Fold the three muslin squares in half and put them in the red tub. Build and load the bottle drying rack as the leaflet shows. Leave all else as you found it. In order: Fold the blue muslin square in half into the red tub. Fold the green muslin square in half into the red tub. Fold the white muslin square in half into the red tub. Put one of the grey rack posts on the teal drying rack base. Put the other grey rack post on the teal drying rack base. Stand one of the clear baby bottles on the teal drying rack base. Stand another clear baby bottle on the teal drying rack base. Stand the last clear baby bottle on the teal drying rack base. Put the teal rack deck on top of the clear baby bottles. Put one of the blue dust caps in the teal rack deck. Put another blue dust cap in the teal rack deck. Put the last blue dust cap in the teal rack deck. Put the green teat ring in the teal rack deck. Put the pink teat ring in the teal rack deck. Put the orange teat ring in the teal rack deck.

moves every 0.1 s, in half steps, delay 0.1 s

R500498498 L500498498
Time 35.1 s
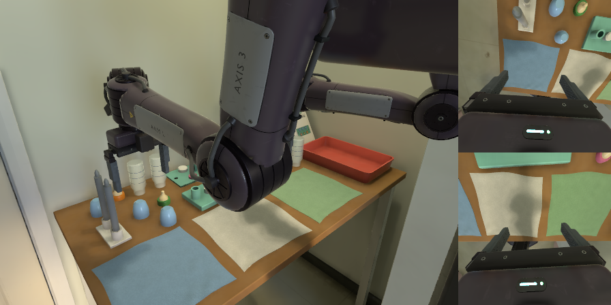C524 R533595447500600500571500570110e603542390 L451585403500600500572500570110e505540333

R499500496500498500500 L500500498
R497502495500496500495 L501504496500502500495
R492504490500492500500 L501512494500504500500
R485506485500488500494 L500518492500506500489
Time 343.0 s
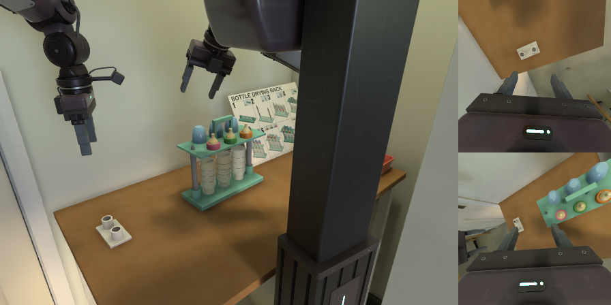C524 R479546451459589520588532536069e580541448 L419568413500600500526500403069e410469346

R501492496
hold
hold
hold
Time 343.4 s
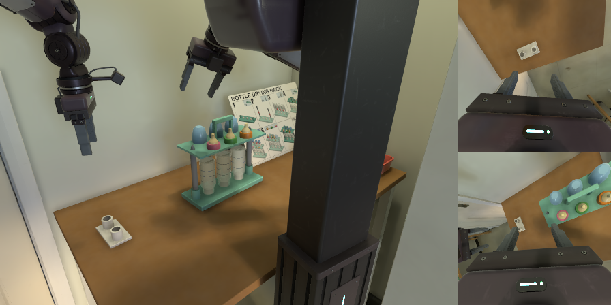C524 R478545451458588520587533537069e580541449 L419568413500600500526500403069e410469346

hold
R504498499
hold
hold
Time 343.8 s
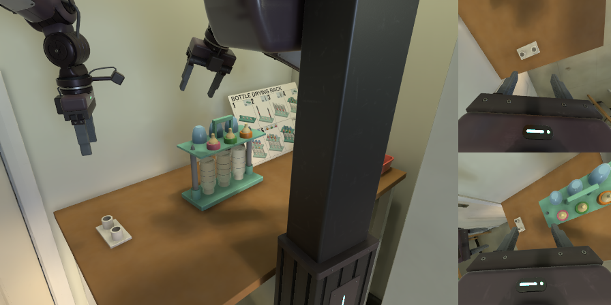C524 R478545451458588520587533537069e580541449 L419568413500600500526500403069e410469346

hold
hold
hold
hold
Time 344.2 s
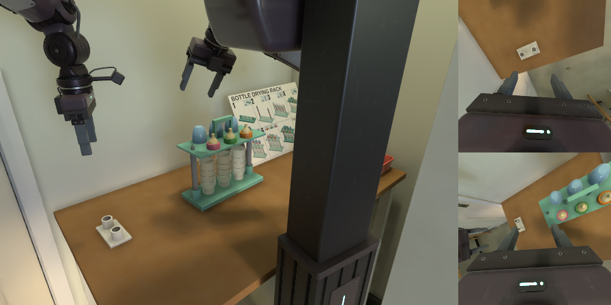C524 R479545451458588520587533537069e580541449 L419568413500600500526500403069e410469346

done
